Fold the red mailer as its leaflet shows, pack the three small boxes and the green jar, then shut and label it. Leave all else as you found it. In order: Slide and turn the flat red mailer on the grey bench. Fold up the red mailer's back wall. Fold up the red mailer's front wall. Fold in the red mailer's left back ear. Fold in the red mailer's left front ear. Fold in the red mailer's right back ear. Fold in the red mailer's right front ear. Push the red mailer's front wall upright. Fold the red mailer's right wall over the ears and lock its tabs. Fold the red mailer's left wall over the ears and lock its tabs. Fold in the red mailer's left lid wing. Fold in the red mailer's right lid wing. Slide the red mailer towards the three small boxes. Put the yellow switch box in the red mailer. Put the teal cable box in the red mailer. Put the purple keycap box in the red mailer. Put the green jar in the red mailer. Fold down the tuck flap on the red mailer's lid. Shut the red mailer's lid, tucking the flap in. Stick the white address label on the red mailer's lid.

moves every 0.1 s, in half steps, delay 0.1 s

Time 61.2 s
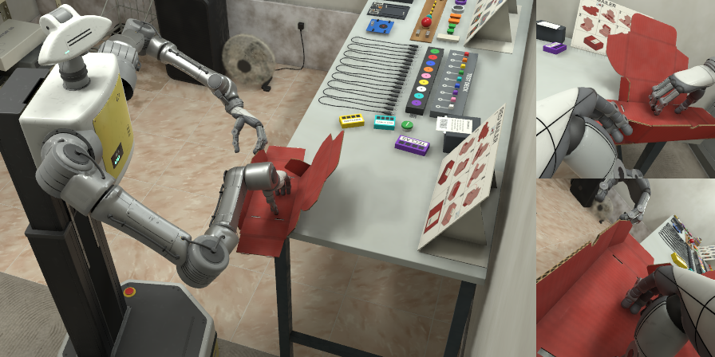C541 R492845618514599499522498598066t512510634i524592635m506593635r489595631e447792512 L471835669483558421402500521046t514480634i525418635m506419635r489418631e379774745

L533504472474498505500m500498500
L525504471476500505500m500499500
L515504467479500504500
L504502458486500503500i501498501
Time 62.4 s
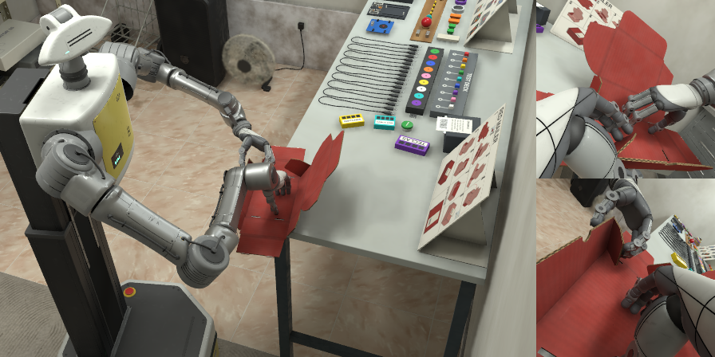C541 R492845618514599499522498598066t512511634i524593635m506593635r489595631e447792512 L474836648481537409402500520047t514480634i525417636m506417635r489418631e384791736

Lt500499500i500502500m501500500r500501500
Lt501495500i500505500m501500500r500505500
Lt501492500i500508500m500499500r500508500
Lt502490500i500510500m499500500r500510500
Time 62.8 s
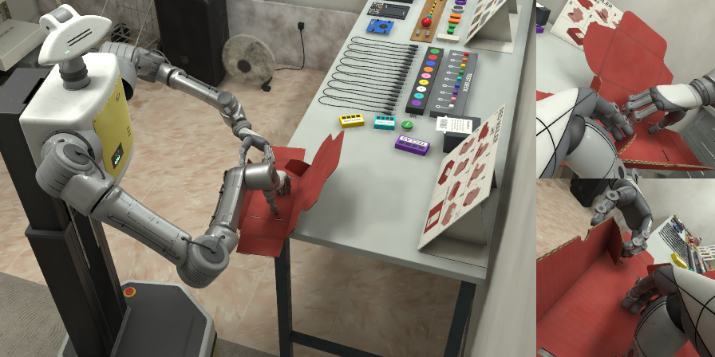C541 R492845618514599499522498598066t512511634i524593635m506593635r489595631e447792513 L474836648481538409402500520041t514476634i525422636m507417635r489421631e384791736

Lt502490500i500511500r500499500
Lt501489497i499506498m500504499r500502499
Lt502475491i498513495m500509498r500505499
Lt504463482i498519491m500513496r500506499
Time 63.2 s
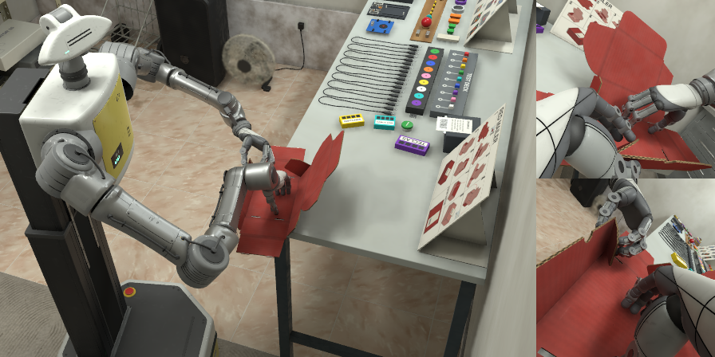C541 R492845618515599499522498598066t512511634i524593635m506593635r489595631e447792513 L474836648481537409402500520022t516465632i524432634m506421634r489425631e384791736

Lt502469485m500510497r500505499
Lt500477489i498518493m500510498r500505499
Lt500479491i498520493
Lt500478490i498521492m500506499
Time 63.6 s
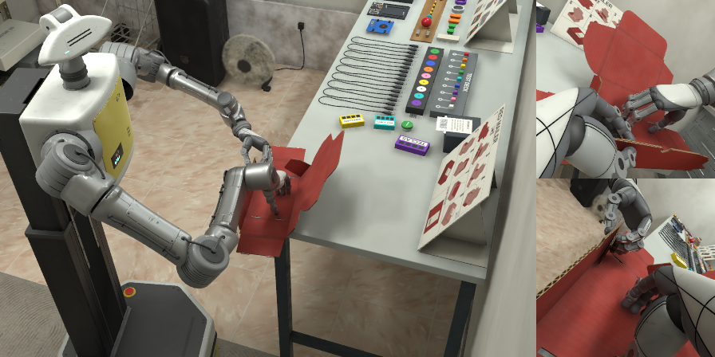C541 R492845618515599499522498598066t512511634i524593635m506593635r489595631e447792513 L474836648482538409402500520004t518455630i524436633m506433632r489432630e384791736

Lt500476489i498522491m500506499r500503500
Lt499479491i497517494r500502500
Lt499484494i498512496m500503500r500501500
L499500502t499494498i500505499m500501500
L500500504t500500499i501500499m500499499r500499500
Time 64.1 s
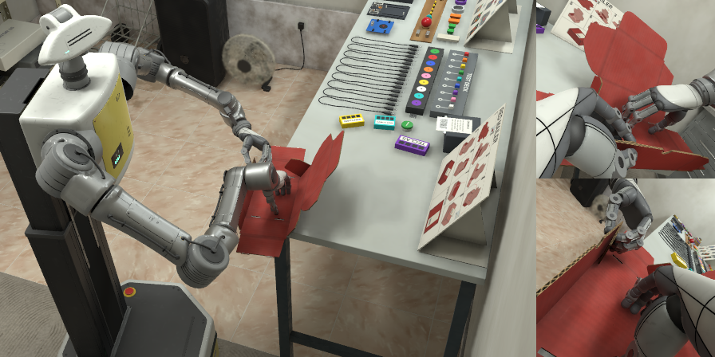C541 R492845618515599499522498598066t512510634i524592635m506593635r489595631e447792513 L474836648482537409402500520004t518456631i524437634m506434633r489433630e384791736

L504500512t500500499i501499499m500499499
L505500524t500500499m500498499r500498500
L505498535t500500499i500499500r500498500
L507498542503500499500t500501499i500498500m500497500r500496500
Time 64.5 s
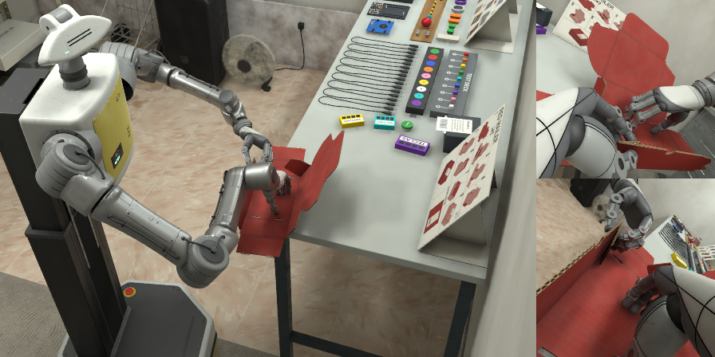C541 R492845618514599499522498598066t512511634i524593635m506593635r489595631e447792513 L475836653481538409402500520009t517459631i525435634m507432632r489431630e383792736

L509498551504500500500t498509501i500493501m500492502r500493500
L513496559507500499500t497518502i500486501m500487502r500489501
L522494563510500497500t496520503i500484501m500484503r500487501e512478513
L530490564512500498500r500491501
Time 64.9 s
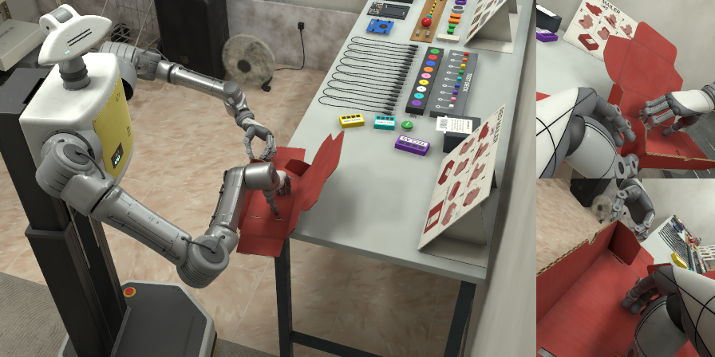C541 R492845618515599499522498598066t512511634i524593635m506593635r489595631e447792513 L478836664482541411402500520031t515471632i525425635m507422634r489422631e383788738

L533486557517502496500t499507501m500495501r500496500
L530486543521500496500
L520486521521500496500t500502500m500502500
L507486503519502495500
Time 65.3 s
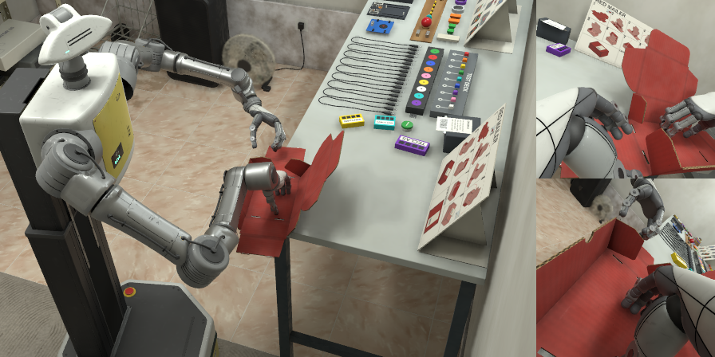C541 R492845618514599499522498598066t512510634i524592635m506593635r489595631e447792512 L485834676483553417402500520049t513481634i525417635m507415635r489416631e387781742

L502484496519502495500
L500484496518504492500
L500484496518504492500
L499484493518506492500
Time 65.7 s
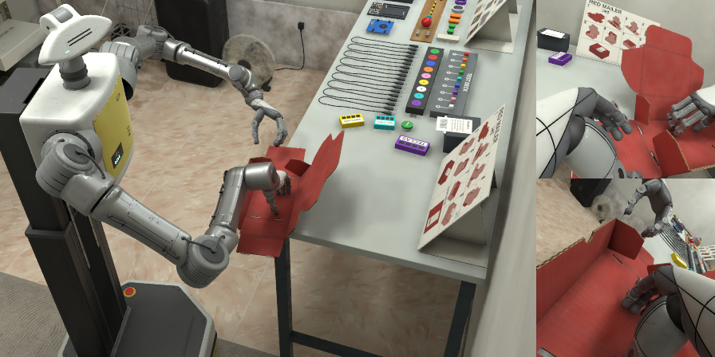C541 R492845618515599499522498598066t512511634i524593635m506593635r489595631e447792512 L485831676484566427403502523049t513482634i525417635m507416635r489416631e390772746

L499484493518508492500
L500484494518508492500e521458511
L500484494519510490500
L499484493519512490500
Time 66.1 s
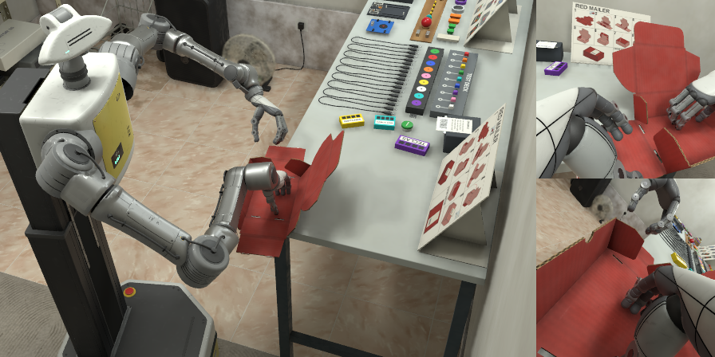C541 R492845618514599499522498598066t512511634i524593635m506593635r489595631e447792512 L485828675484577438405504530049t513482634i525417635m507416635r489416631e394762749

L499482491519512490500
L498482488519512490500
L498482488519514490500
L498482488519516490500
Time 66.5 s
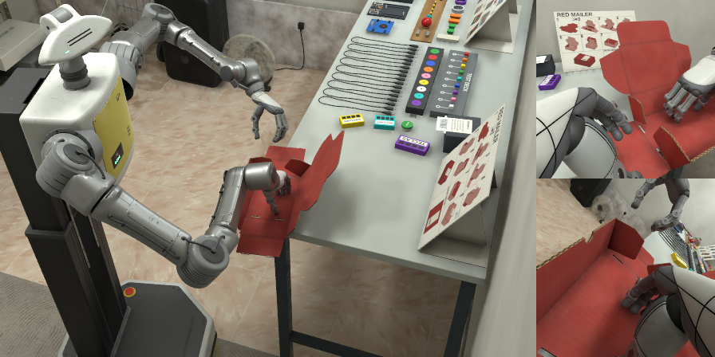C541 R492845618515599499522498598066t512511634i524593635m506593635r489595631e447792512 L485825674484585450408506538049t513482634i525417635m507416635r489416631e397756749

L497482486520516489500
L495482485520518489500
L495482485520520489500
L496482483522520489500
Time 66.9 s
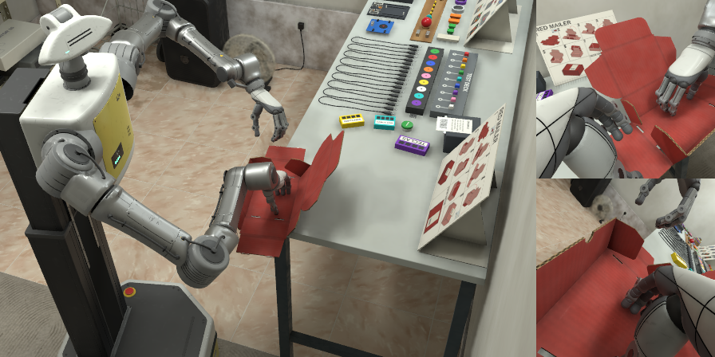C541 R492845618515599499522498598066t512511634i524593635m506593635r489595631e447792512 L485821672487594468415506553049t513482634i525417635m507416635r489416631e400753749

L495480481522520489500
L494478478521522487500
L495480476521524487500
L495480476521524487500
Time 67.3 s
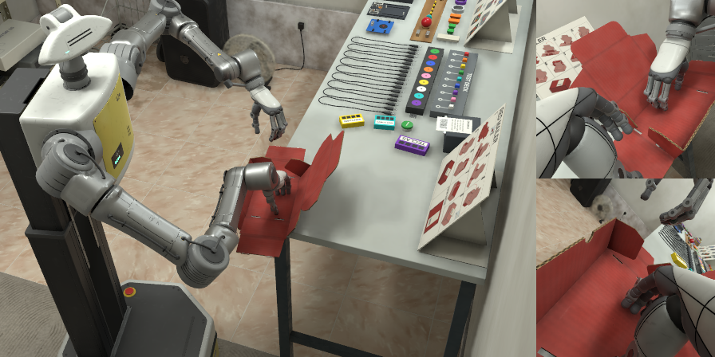C541 R492845618515599499522498598066t512511634i524593635m506593635r489595631e447792513 L484818669492599486426504567049t513482634i525417635m507416635r489416631e404752749

L492480473521524487500
L492480473520524489500
L494488482514516493500
hold
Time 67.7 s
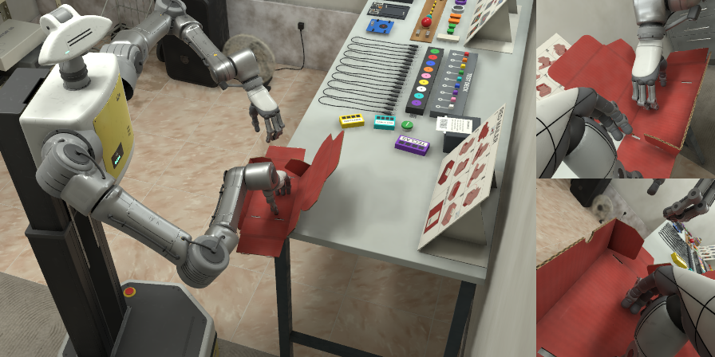C541 R492845617514599499522498598066t512511634i524593635m506593635r489595631e447792513 L483814664499600501438499578049t513482634i525417635m507416635r489416631e409752748

hold
R504514484500502500500 L498498499
R511514474500506500500
R515514467500508500500
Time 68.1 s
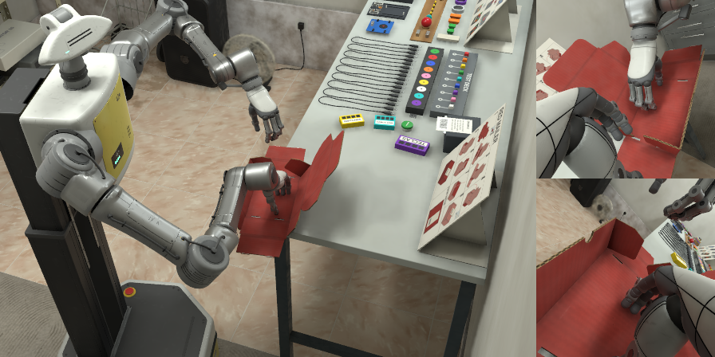C541 R493845616515599499523498597065t512512634i525594635m506593635r489595631e447792511 L483814665499600501438499578049t513482634i525417635m507416635r489416631e409752748

R517514468500508500500
R512514477
hold
hold
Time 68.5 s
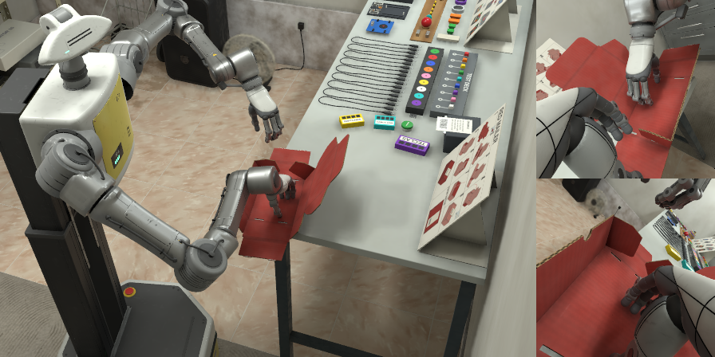C541 R495845613514599498527498596063t513515633i526595635m506593635r489595631e446792510 L483814664499600501438499578049t513482634i525417635m507416635r489416631e409752748

R501484492t499500500i499494500m500495500r500491500
R500454489t500514499i499486500m500491499
R497422492t502533494i498479498m500487498
R489408491500498500500t504544487i498473495m500484497r500495500
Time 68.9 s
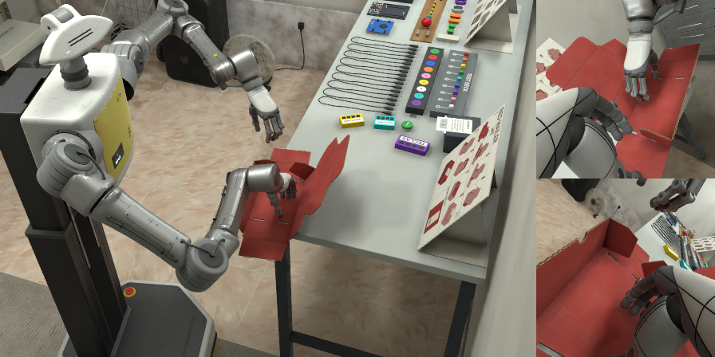C541 R496836611514599498527498596041t515526633i524582635m506585634r489586631e448788507 L484814664499600501438499578049t513482634i525417635m507416635r489416631e409752748

R489428491500496500500t499492501i500503500m500501501r500498500
R494468493t496478505i501509502m500502502r500497500
Rt495475507i502510503m500502502r500496500
Rt498489502i501503501m500500501r500499500
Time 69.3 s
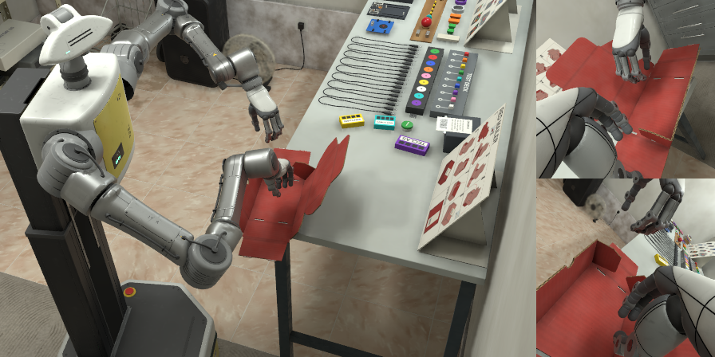C541 R494827610514599498526498597041t514525633i524581635m506583635r489583631e450783505 L483814664499600501438499578049t513482634i525417635m507416635r489416631e409752748

R497492497
R493474491m500501500
R491464485502500501500 L497500492502504501500
R491472479503500503500 L497500475502518501500
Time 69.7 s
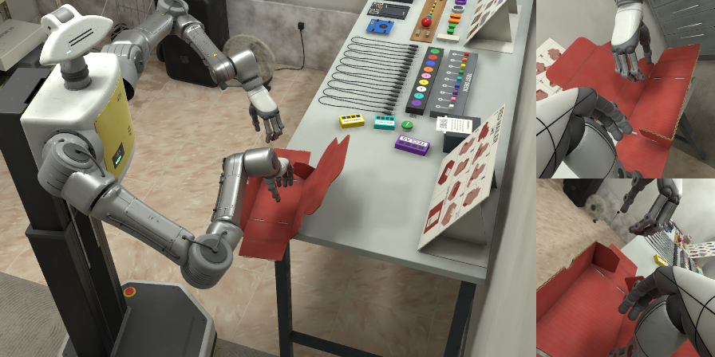C541 R494822609514599499526497597046t513519635i525582636m506582635r489583631e451780503 L483814664499600501439499579049t513482634i525417635m507416635r489416631e410752748

R494482472502504505500 L497500460500530500500
R495488464503510508500 L497502454500532500500
R494490461504512510500 L499502454500530500500
R494490456506516511500 L500502457500528500500
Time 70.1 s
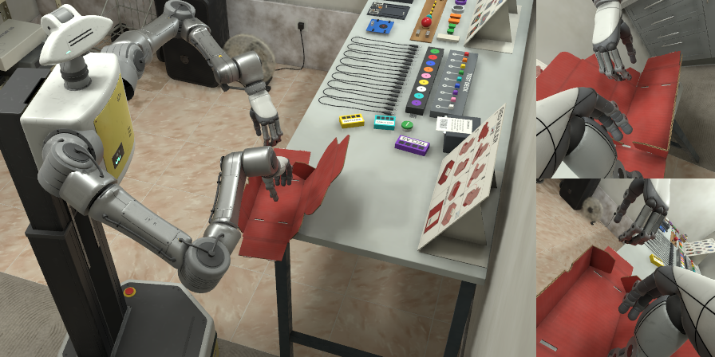C541 R493819602509600501532496595046t513519635i525582636m506582635r489583631e448779496 L483815655499600502459498591049t513482634i525417635m507416635r489416631e418756744

R495490455507520514500 L501502460498526499500
R496492453508522516500 L501506460498524499500
R496492451508524518500 L503508460500520500500
R497496449510526519500 L507508462500518500500
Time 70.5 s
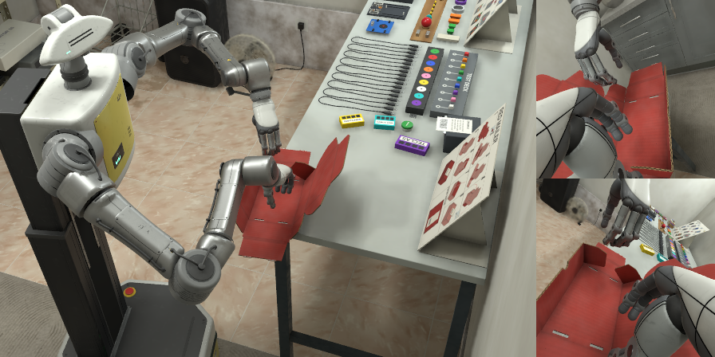C541 R492818593499600506545495589046t513519635i525582636m506582635r489583631e442780488 L484816647500600501474499597049t513482634i525417635m507416635r489416631e427762739

R498496452510526519500 L508510464500516500500
R500496452510526517500 L507512466500512500500
R501496455510528517500 L507514466501508498500
R500498459510528517500 L507514466501504498500
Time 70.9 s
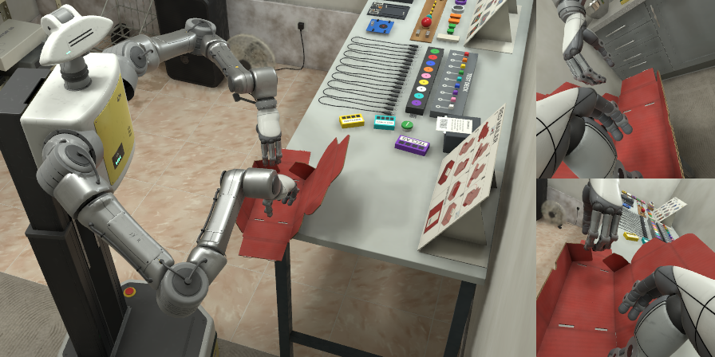C541 R492817583487598515563496578046t513519635i525582636m506582635r489583631e435781480 L486819640500600501485499599049t513482634i525417635m507416635r489416631e434768734

R500498463511526515500 L508522469500504500500
R504498469509524515500 L512542470
R504500474508524512500 L512552475
R506500479509524510500 L505532487
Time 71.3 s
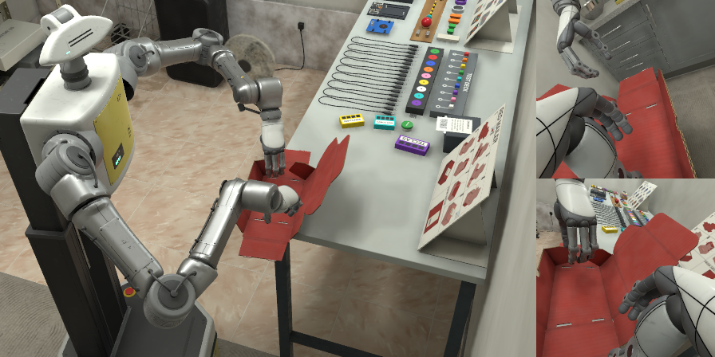C541 R492817576479594526577499563046t513519635i525582636m506582635r489583631e430783476 L489827633499600502488498599049t513482634i525417635m507416635r489416631e438776728

R508504481510524508500
R509506482510524506500
R511510483510526506500
R516512483511526505500
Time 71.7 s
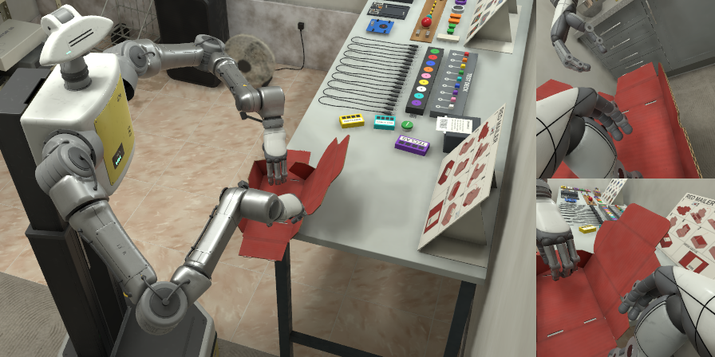C541 R495818572479591537588500548046t513519635i525582636m506582635r489583631e425788475 L489829632500600501487499599049t513482634i525417635m507416635r489416631e438777727

R516514483513526505500
R518518483514526503500
R518518483512528503500 L498498499
R519520486514528502500
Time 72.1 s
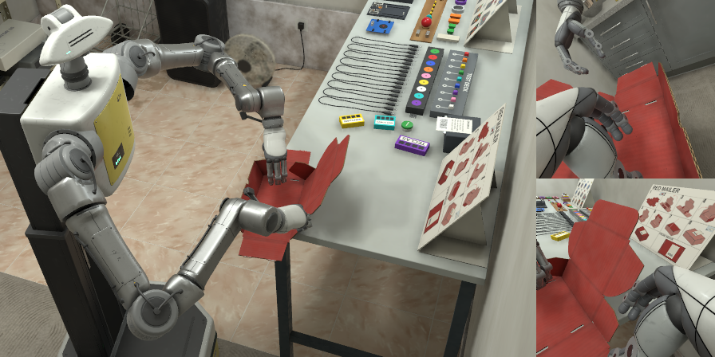C541 R500822569486585551596500527046t513519635i525582636m506582635r489583631e418795476 L490829632500600501487499599049t513482634i525417635m507416635r489416631e438777727

R521522487514528502500
R522524488513528501500
R520520489511526500500
R509512495506514500500
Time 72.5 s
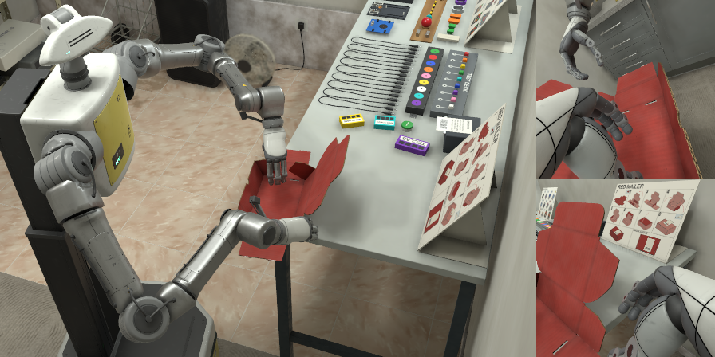C541 R505827566496579561600500506046t513519635i525582636m506582635r489583631e412804481 L490829632500600501487499599049t513482634i525417635m507416635r489416631e438777727

hold
hold
hold
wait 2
R499496502
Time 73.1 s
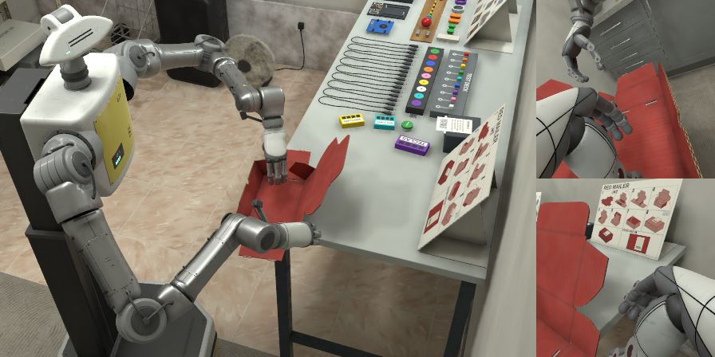C541 R506827566497579561600500505046t513519635i525582636m506582635r489583631e411805481 L490829632500600501487499599049t513482634i525417635m507416635r489416631e438777727

hold
hold
L501538498
L503572497
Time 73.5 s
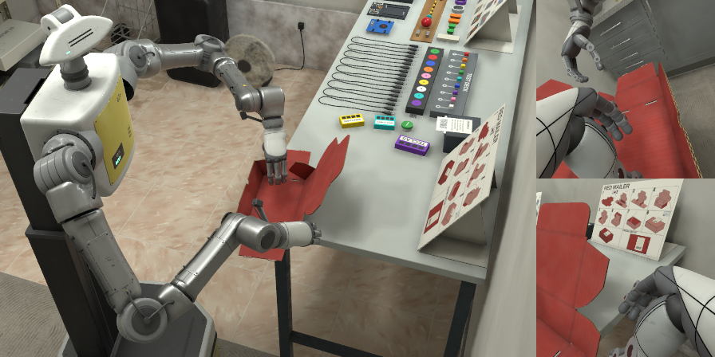C541 R506827567497579561600500505046t513519635i525582636m506582635r489583631e412805481 L490833632500600501487499599049t513482634i525417635m507416635r489416631e437778727

L502570496
L499550497
L497532501
L498518499
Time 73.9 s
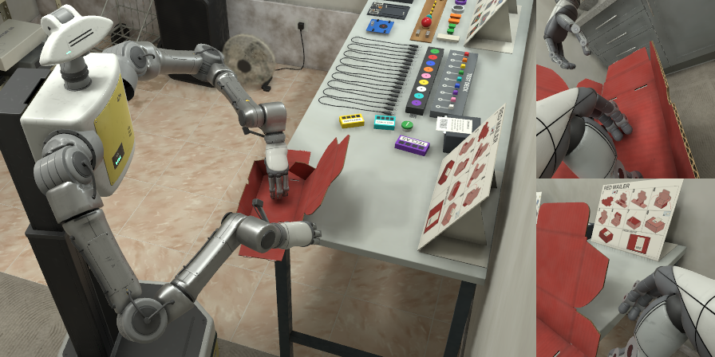C541 R506827567497579561600500505046t513519635i525582636m506582635r489583631e412805481 L490845632500600501487499599049t513482634i525417635m507417635r489416631e435785724

L498510499
Li499499501m500499501
Li499498501m500498501
hold
Lm500497501
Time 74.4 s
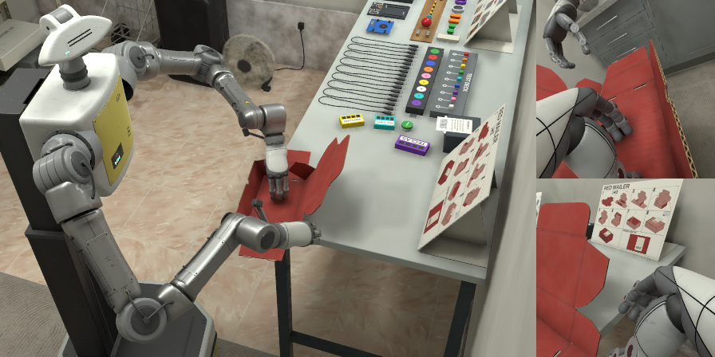C541 R506827567497579561600500505046t513519635i525582636m506582635r489583631e412805481 L490845631500600500488500599048t513482634i525418635m506418635r489416631e435785724

L497512503500500500500i499497501
L497516503496500498500t500500501
Li500496501m500497501
Lm500498501
